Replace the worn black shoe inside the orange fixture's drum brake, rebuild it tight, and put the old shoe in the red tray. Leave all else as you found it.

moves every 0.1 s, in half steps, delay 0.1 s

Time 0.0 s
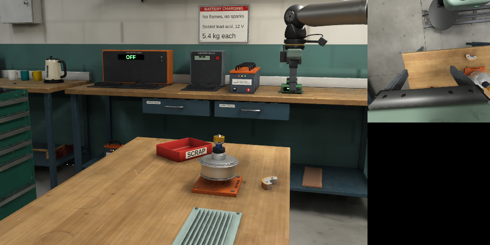C511 R592536574500600500474500404110e652484506

hold
R491500493500502500500
R479500479500504500500
R461502462500514500500
R444502445500530500500
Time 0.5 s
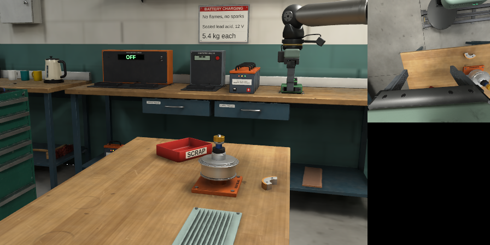C511 R589536571500600500471500404110e651484506

R431504433500548500500
R430504431500566500500
R433504433500578500500
R439504438500582500500
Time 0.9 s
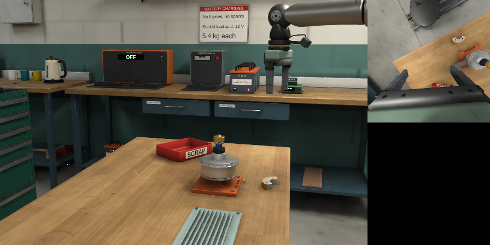C511 R574537556501600500434501424110e648485505

R442504443500584502500
R445504447500584502500
R447504449500584502500
R449504450500584500500
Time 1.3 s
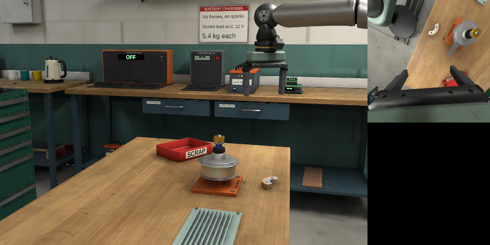C511 R563538545500600500404500471110e643486504

R447506447498582500500
R447506447500582502500
R446508445500584502500
R442508443500584500500
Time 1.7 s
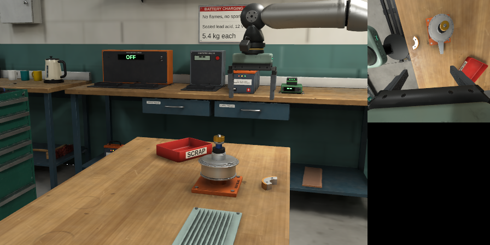C511 R549539533500600500409500541110e635488503

R435510437500580500500
R431514433500576500500
R435518435500562500500
R440520442500542500500
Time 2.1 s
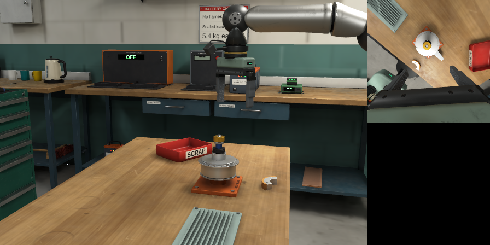C511 R534542518501600500448500585110e624492500

R456520457500524502500
R474522474500510502500
R490514488
hold
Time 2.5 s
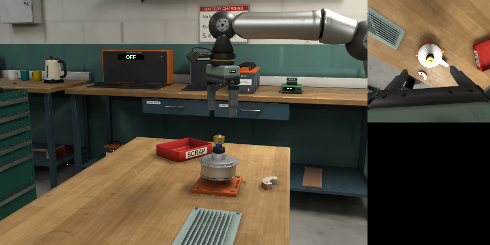C511 R526546510500600500462500592110e615497497

hold
R500500500
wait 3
R497518504500500500460
R497540508500502500460
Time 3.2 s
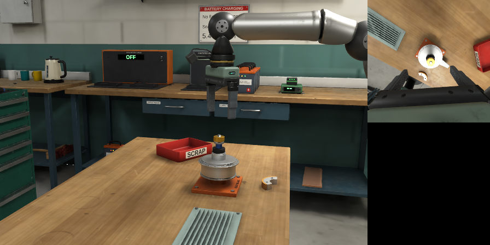C511 R526547510500600500462500592110e615497497

R497560508500502500460
R499566506500502500474
R499556504
R500540502
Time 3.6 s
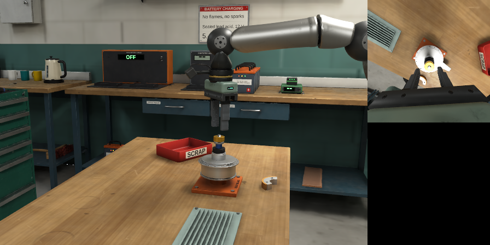C511 R525556511500600500463500593045e615497497

R500526500
R498516498
R500508498
R500502500
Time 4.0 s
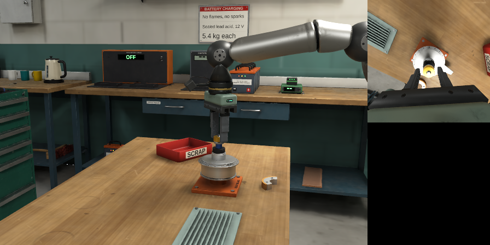C511 R525565512500600500463500593044e614497497

hold
R500498500500500500460
R500500500500500500460
R500500500500500500461
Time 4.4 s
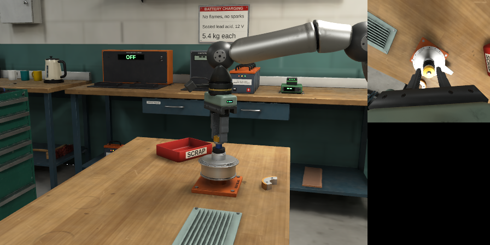C511 R525565512500600500463500593039e614497497

hold
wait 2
R500500500500454500500
R500500500500408500500
R500498500500390500500
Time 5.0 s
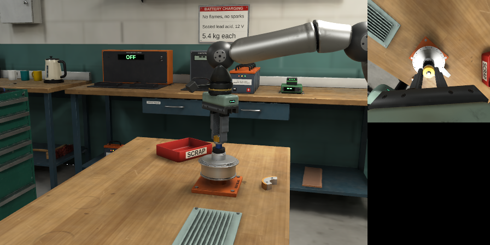C511 R525565512500600500442500581029e614497498

R500498498500386500500
R500498498500384500500e502500525
R500498498500384500500
R500498500500386500500
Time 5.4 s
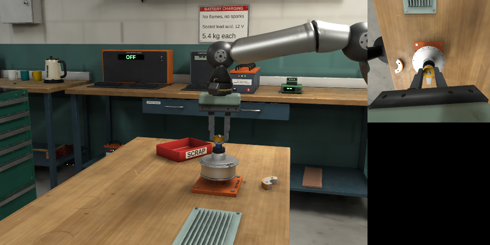C511 R525565512500600500400500508028e615497502

R500498498500386500500
R500498498500384500500
R500498498500384500500
R500498498500384500500
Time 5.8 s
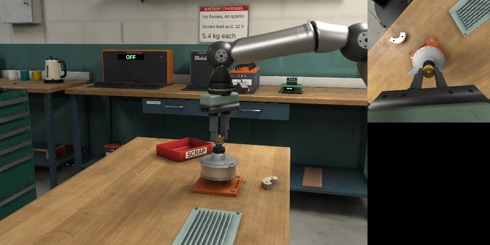C511 R525565512500600500431500428028e615498506

R500498498500386500500
R500496498500386500500
R500496500500384500500
R500496500500384500500e500508528
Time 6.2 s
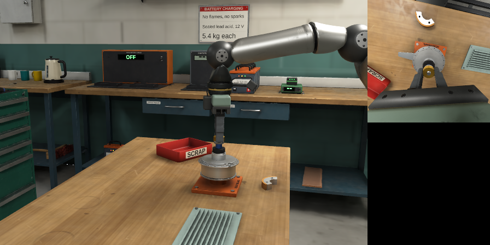C511 R525565512500600500512500401028e615498510

R500496500500384500500
R500496498500384500500
R500496498500386500500
R500496500500386500500
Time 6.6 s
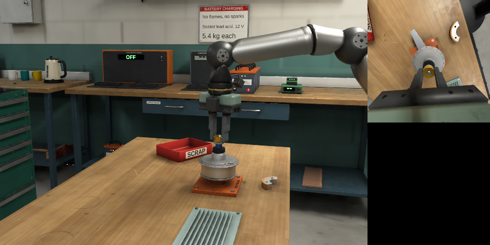C511 R525565512500600500578500437028e615500516

R500496500500386500500
R500496500500384500500
R500496500500384500500
R500494500500390500500e497514530
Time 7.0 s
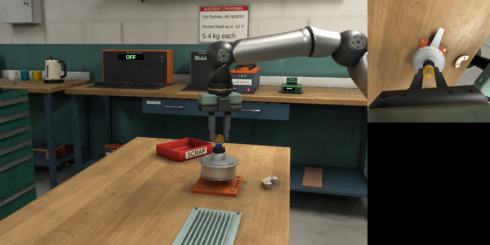C511 R525565512500600500595500531028e615502520

R500494500500400500500
R500494500500438500500
hold
hold
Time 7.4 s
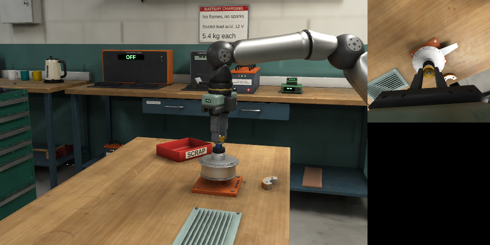C511 R525565512500600500561500579028e615504526

hold
R500500500500500500500
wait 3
R500500500500500500512
hold
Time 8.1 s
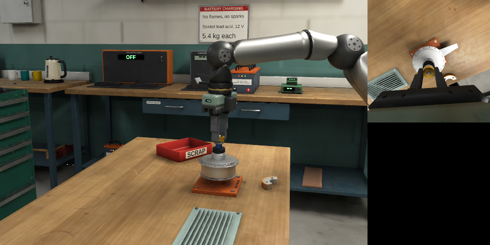C511 R525565512500600500561500579029e615504526

hold
hold
R500500500500518500500
R500498500500558500500
R500496498500592500500
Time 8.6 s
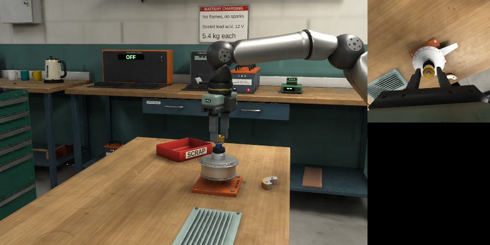C511 R525565512500600500566500575040e615504525

R500498500500610500500
R500500500500614500500
R500500500500614500500
R500500500500614500500
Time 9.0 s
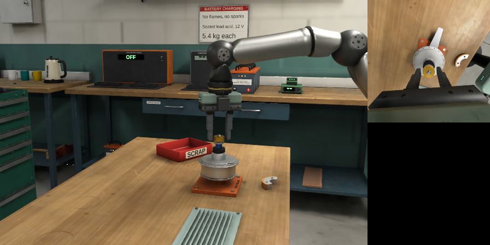C511 R525565512500600500598500517040e615501519

R500500500500616500500
R500500500500616500500
R500500500500614500500e500496484
R500500500500614500500
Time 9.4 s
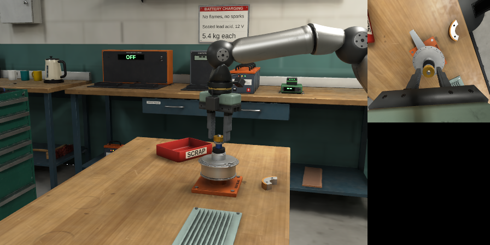C511 R525565512500600500576500435040e616499514

R500500502500616500500
R500500498500616500500
R500500500500614500500
R500500500500614500500
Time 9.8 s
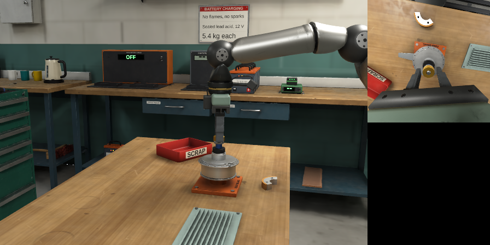C511 R525565512500600500486500401040e615498509

R500500500500614500500
R500502500500616500500
R500500500500616500500
R502500500500614500500
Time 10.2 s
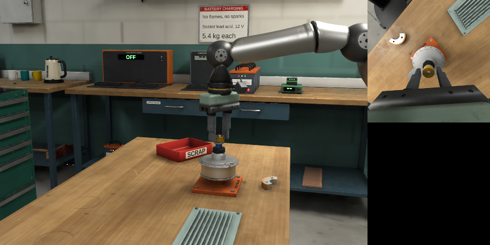C511 R525565512500600500415500448040e615498505

R500500500500614500500
R500500500500616500500e500498490
R500500500500614500500
R502500502500612500500
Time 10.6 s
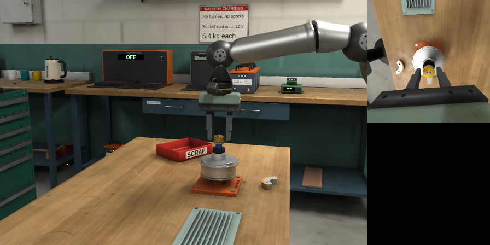C511 R525565511500600500406500533040e615497501

R500502498500610500500
R500502500500592500500
R500500500500548500500
R500500500500512500460
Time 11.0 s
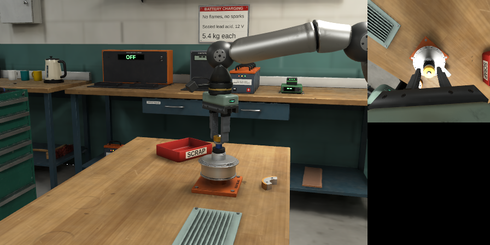C511 R525565512500600500451500587040e614497498

hold
hold
hold
R500500500500484500500
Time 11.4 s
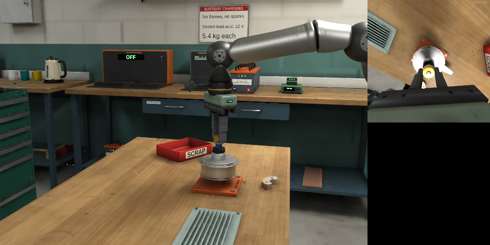C511 R525565512500600500463500593028e614497498

R500500500500442500500
R500498500500406500500
R500498498500390500500
R500498498500386500500
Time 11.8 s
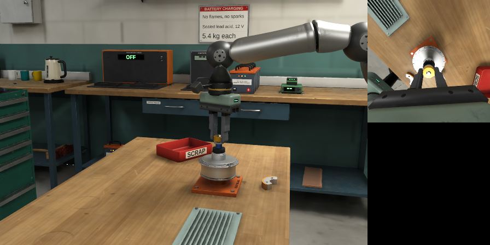C511 R525565512501600500422500563028e614497499

R500498498500386500500
R500498498500384500500
R500498498500384500500
R500498498498386500500
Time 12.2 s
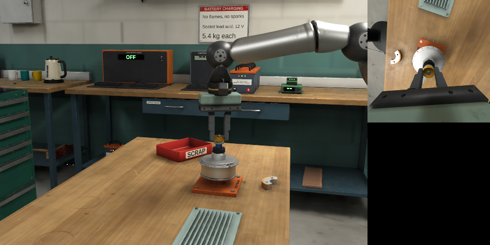C511 R525565512500600500402500479028e615498503

R500498498498386500500e502504527
R500498498500384500500
R500498498498384500500
R500496498498386500500
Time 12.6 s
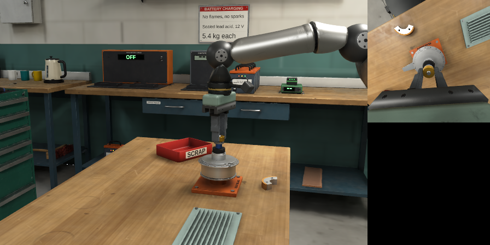C511 R525565512500600500454500411028e615498508

R500496498500384500500
R502496498500384500500
R502496500498386500500
R502496500500386500500
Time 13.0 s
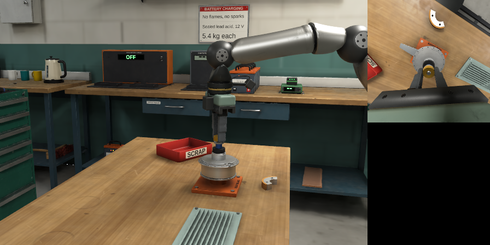C511 R525565512500600500540500408028e615499512

R500496500500384500500
R500496500500384500500e497510530
R500496500500386500500
R500496500500386500500
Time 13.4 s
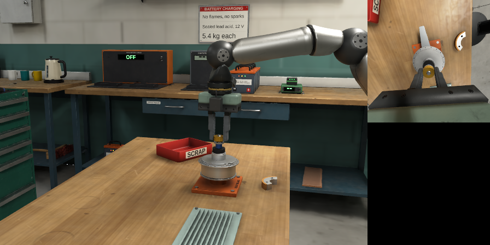C511 R525565512500600500596500473028e615500517

R500496500500384500500
R500494500500386500500
R500494500500390500500
R500494500500410500500
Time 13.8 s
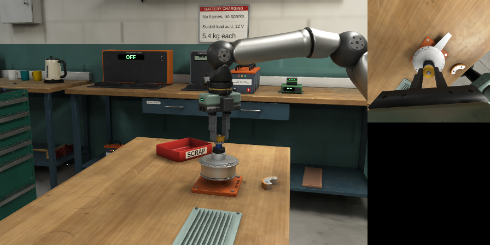C511 R525565512500600500583500556028e615502522

R500494500500454500500
R500494500500486500500
hold
hold
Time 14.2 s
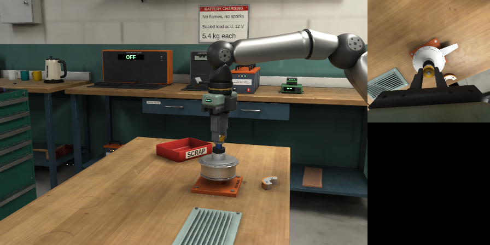C511 R525565512500600500561500579028e615504525

R500500500
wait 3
R500500500500500500512
hold
hold
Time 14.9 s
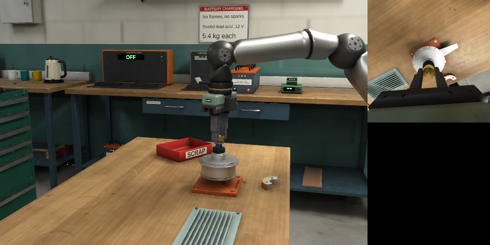C511 R525565512500600500561500579040e615504525

hold
R500500500500510500500
R500498500500550500500
R500496500500590500500
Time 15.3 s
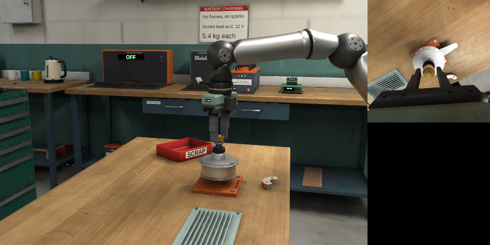C511 R525565512500600500567500574040e615504525

R500496500500608500500
R500498500500614500500
R500500498500616500500
R500500500500614500500
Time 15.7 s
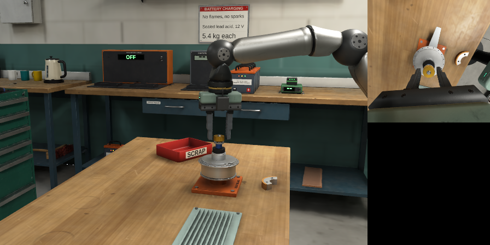C511 R525564512500600500600500500040e615501519

R500502500500614500500
R500500500500616500500
R500500500500614500500
R500500500500614500500
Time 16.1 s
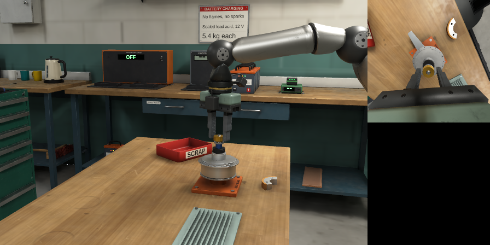C511 R525564512500600500571500430040e616499513

R500500500500616500500e500498488
R500500500500614500500
R500502502498614500500
R500500498500614500500
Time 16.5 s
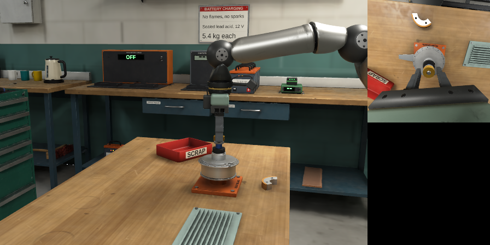C511 R525565512500600500491500400040e615499510

R500500500500616500500
R500500500500616500500
R502500500500614500500
R500500500500614500500
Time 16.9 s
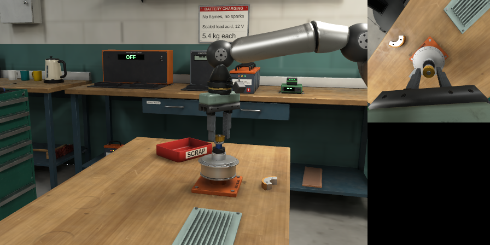C511 R525565512500600500412500453040e615498505

R500500500500616500500
R500502500500616500500
R500500500500614500500
R500500500500614500500
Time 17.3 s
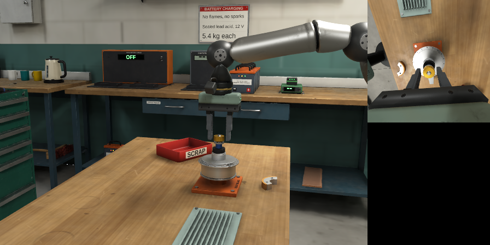C511 R525565512500600500408500539040e615497501

R500500500500610500500
R500500500500596500500
R500500500500556500500
R500500500500518500460
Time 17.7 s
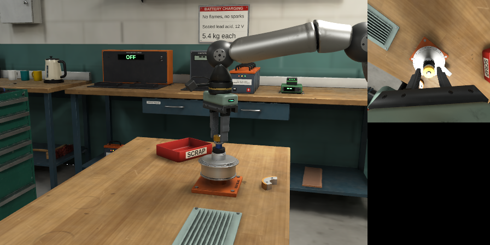C511 R525565512500600500460500592040e614498497

hold
hold
hold
R500500500500488500500
R500500500500450500500
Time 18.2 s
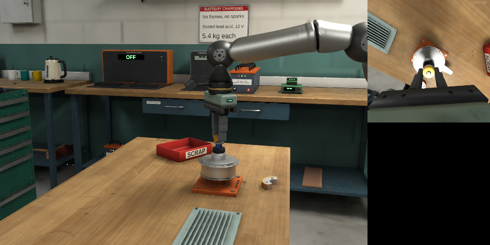C511 R525565512500600500463500593028e614498497

R500500500500412500500e503500521
R500500500500392500500
R500500500500386500500
R500500498500386500500
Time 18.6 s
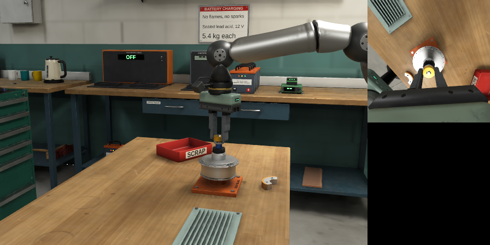C511 R525565512500600500418500557028e614498500

R500500498500386500500
R500500498500384500500
R500500500500384500500
R500498500500384500500
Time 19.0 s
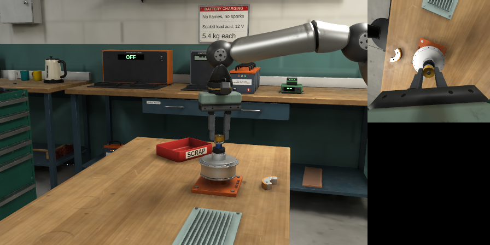C511 R525565512500600500404500473028e615498503

R500498498500386500500
R500498498500386500500
R500498498498384500500
R500498500498384500500e502504527
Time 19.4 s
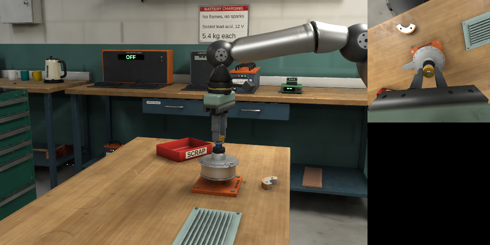C511 R525565512500600500450500414028e615498507

R500498500500384500500
R500498500500384500500
R500498498498386500500
R500498500500386500500
